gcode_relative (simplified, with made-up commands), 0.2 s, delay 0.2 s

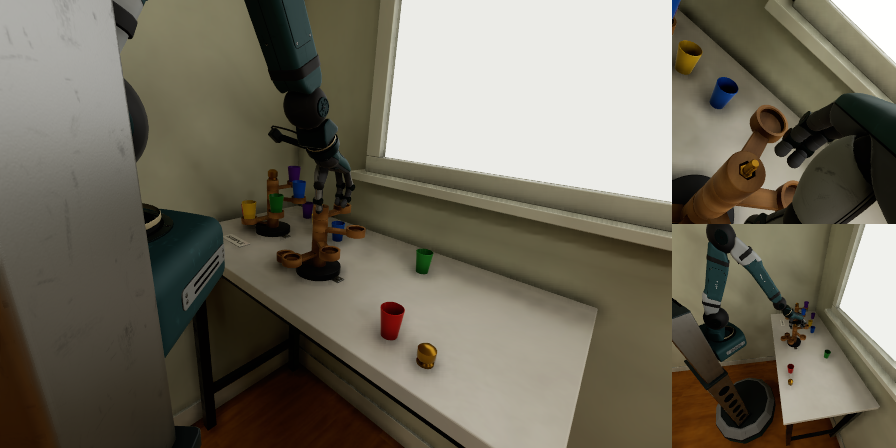R 452 -235 176, 8 4 -100, 77 -63 3, 57, tips 15 10 124, 22 82 125, 4 82 125. Base. Camera -238 -230 367, 94 -3 -33, -1 -100 6

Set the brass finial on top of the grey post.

G91 G1 X-32.7 Y-35.2 Z-2.6 A-3.3 B2.0 C-0.8 S63.1
